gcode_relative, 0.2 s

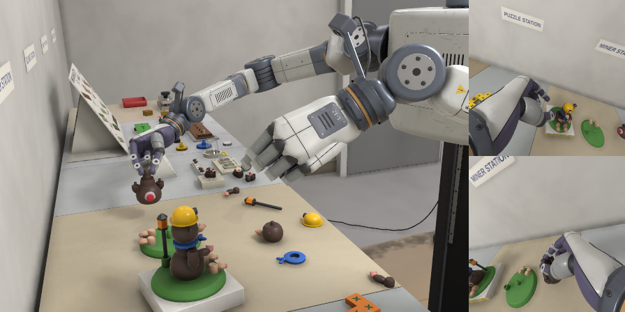R 626 -376 117, 41 75 -52, 88 -48 0, 1, tips 15 36 124, 16 58 126, 7 45 63, -10 43 56, -22 41 51. L 668 73 259, 14 -75 -64, -98 -18 0, 11, tips 15 -28 125, 15 -66 125, 6 -44 74, -10 -40 66, -22 -39 59. Base. Camera 1062 562 470, -56 -77 -31, -80 60 -4

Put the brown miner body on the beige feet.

T1 G91 G1 X1.0 Y9.6 Z1.0 A0.2 B0.1 C-4.5 S0.5
T2 G91 G1 X0.0 Y0.0 Z0.0 A0.0 B0.0 C0.0 S11.1
